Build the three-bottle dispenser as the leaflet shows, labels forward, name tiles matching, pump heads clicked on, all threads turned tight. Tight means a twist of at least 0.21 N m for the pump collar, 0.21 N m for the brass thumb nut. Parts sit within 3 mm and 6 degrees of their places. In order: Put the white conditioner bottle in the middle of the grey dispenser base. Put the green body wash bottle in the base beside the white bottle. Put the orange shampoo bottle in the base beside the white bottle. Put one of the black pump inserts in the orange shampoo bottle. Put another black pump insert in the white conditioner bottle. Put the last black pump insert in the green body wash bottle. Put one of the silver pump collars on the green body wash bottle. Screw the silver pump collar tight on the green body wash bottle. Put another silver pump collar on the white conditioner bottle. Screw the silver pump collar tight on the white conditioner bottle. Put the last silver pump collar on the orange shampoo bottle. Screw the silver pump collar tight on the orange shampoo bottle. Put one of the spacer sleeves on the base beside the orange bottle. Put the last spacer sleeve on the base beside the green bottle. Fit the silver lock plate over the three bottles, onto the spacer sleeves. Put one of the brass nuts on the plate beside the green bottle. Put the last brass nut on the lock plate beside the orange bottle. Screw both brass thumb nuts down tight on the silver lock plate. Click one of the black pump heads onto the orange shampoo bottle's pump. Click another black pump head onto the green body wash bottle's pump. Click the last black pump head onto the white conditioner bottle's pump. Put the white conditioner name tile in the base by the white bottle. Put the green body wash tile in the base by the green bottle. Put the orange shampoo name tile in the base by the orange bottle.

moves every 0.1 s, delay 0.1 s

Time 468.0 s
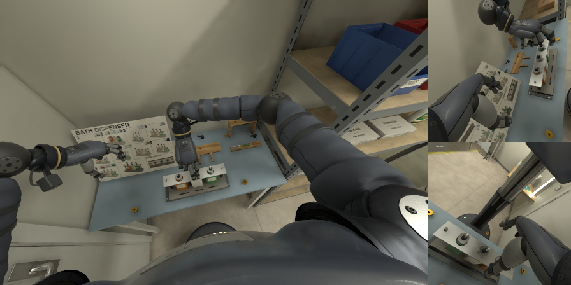C554 R480633316499600498525499403096t515489623i523605624m506605626r490540574l478537570e546570329 L414610304500600500448500415062t515492625i524415625m506415625r490460566l479461560e383603219

R502501500500502500500t500508501i500495501m500496500r500500495l500501495
R512504500500512500500t500516501i500488501m500488500
R522508500501522500500
R527510501501527500500t500512500m500489500
R526509500500526500500t500512500i501493499m500489500
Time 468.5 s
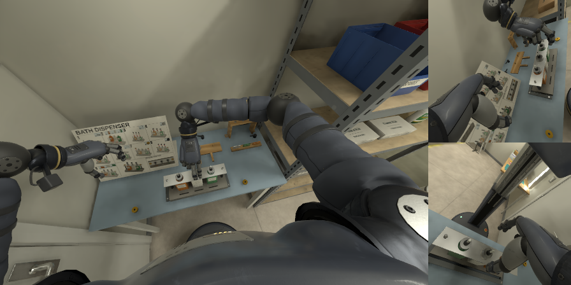C554 R485635316500600499508499400078t515502624i523593627m506596626r490540566l479539560e556572330 L414610304500600500448500415062t515492625i524415625m506415625r490460566l479461560e383603219

R516505499499516500500t500515500i501491500m500488500
Ri500490500m500488500
R498500500t500504500i500489500m500488500
R498500500500500500500t500502500i500490500m500495500
Rt500502500i500495500m500494500
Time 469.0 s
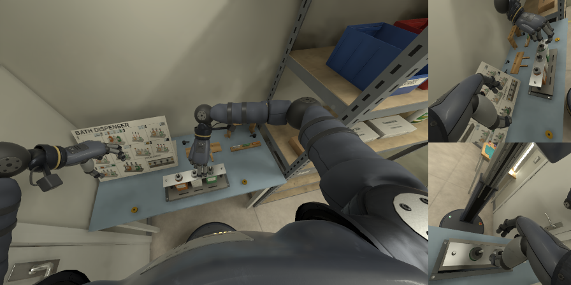C554 R492638316499600499483499402047t515518624i524581626m506579626r490540566l479539560e568574328 L414610304500600500448500415062t515492625i524415625m506415625r490460566l479461560e383603219

Rt500499500m500498500
Rt501510498i499495499m500492498r500501499l500500499
Rt501503499i500496499m500498499r500501500l501500500e501509497
Rt501512498i499492499m500494499r500501498l500501498e502522492
R499500500t500496501i500501500m500503501r500500501l500500501e501528489
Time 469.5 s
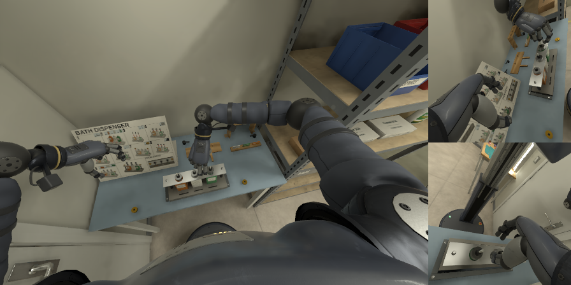C554 R492637316499600499483499402033t515524623i523572625m506571624r490540565l479539559e568575327 L414610304500600500448500415062t515492625i524415625m506415625r490460566l479461560e382603219

Re499528488
Re498528487
Re496528486
Re494528485
Re492527484
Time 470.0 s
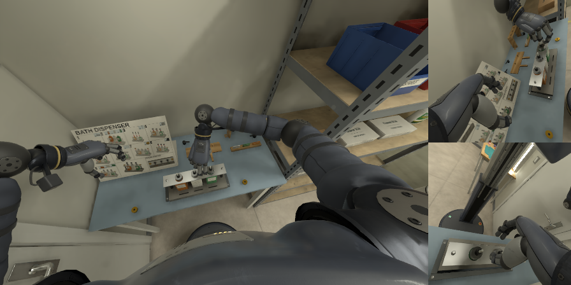C554 R492637316499600499482499402038t515520624i523573625m506574625r490540566l478539560e567591321 L414610304500600500448500415062t515492625i524415625m506415625r490460566l479461560e383603219

Re493521487
hold
hold
R502500501501502500500
R512504501500512500500
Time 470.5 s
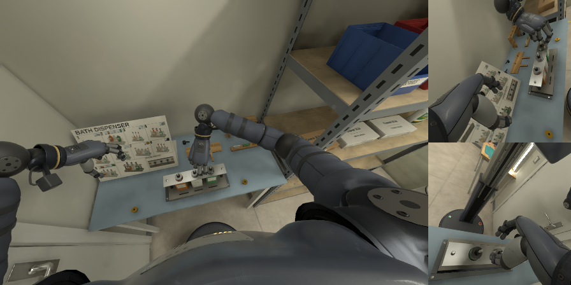C554 R492637316499600499482499402038t515520624i523573625m506574625r490540566l478539560e565599316 L414610304500600500448500415062t515492625i524415625m506415625r490460566l479461560e383603219

R522508500500522500500
R527510499500527500500
R527510500500528501500
R527510500500528501500
R526510500500528500500
